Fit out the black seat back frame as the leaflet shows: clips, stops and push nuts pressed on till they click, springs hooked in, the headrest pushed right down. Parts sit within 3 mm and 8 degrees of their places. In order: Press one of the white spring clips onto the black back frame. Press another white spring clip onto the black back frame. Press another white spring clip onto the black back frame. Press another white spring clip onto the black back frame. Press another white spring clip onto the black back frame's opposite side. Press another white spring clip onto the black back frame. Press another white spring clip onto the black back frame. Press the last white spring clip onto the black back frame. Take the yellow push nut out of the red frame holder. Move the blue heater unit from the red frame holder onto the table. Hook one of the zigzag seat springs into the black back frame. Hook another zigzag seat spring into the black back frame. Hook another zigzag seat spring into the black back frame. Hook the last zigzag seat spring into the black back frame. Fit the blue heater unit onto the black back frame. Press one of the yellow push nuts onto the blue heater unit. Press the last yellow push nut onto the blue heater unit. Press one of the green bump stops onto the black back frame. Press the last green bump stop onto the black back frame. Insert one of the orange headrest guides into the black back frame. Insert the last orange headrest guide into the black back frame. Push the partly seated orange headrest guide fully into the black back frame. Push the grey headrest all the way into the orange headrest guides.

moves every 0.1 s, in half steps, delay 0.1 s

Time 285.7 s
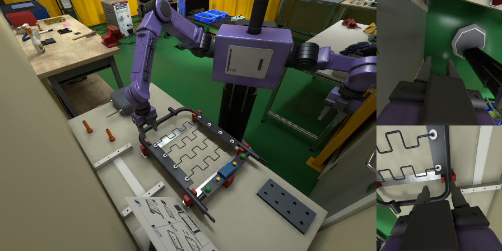C547 R448654383505600493421500439052e465551454 L636629372500600500432500574040e700600420

R393508563475576487500
R391510561475576491500
R389512560474578495500
R387514558474578499500
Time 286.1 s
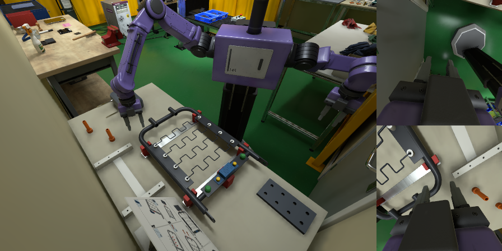C547 R432656392506597479404501473052e459552464 L636629372500600500432500574040e700600420

R383514558474576501500
R381516558473576505500
R379518557473576507500
R377522555473578511500
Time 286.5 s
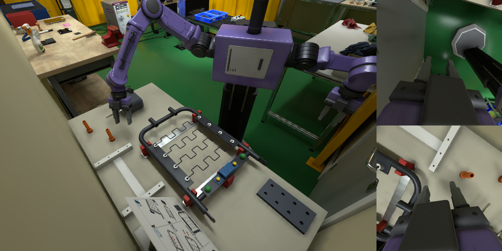C547 R413658402494593464401501517052e456553473 L636629372500600500432500574040e700600420

R376524553474576515500
R376528551476576518500
R374532547480576520500
R375538543482578522500
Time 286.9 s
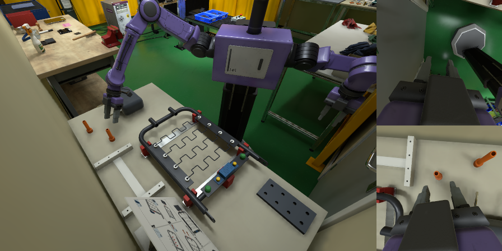C547 R393662410471586458418500557052e454556475 L636629373500600500432500574040e700600420

R375544537483576524500
R384550528485574525500
R395554519489566523500
R419550505492550517500
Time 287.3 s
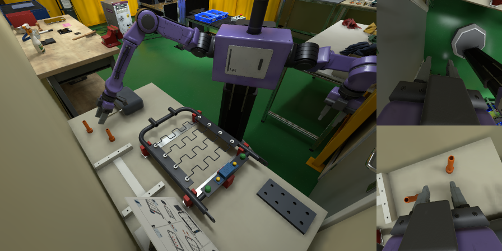C547 R373669418445577468449500586052e452564463 L636629373500600500432500574040e700600420

R444542496495530511500
R471528493497514508500
hold
hold
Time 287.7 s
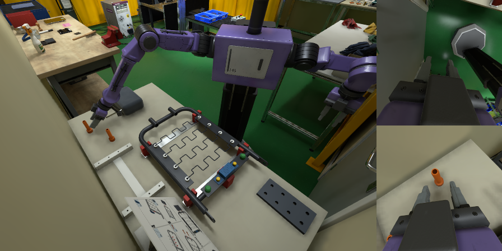C547 R361676418433571479471500596052e452576449 L635629372500600500432500574040e700600420

hold
hold
hold
hold
